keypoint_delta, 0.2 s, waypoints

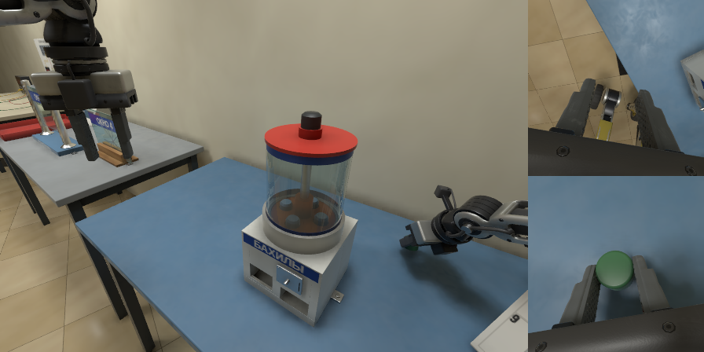R 382 442 471, -4 82 57, 100 0 7, 34. L -253 151 371, 0 100 0, 98 0 18, 42. Base. Head -4 28. Camera 483, 0 47 88, 100 0 0

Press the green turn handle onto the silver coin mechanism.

R497488494495511473473511484 L500500500 B500500500
